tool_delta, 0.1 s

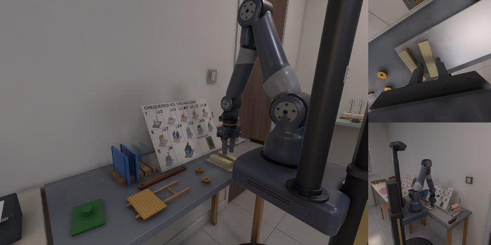R 206 332 752, 0 100 -1, 85 0 53, 33. Base. Camera 385, 0 25 97, 100 0 0

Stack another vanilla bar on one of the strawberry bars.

R501500517500500501499 B500500500
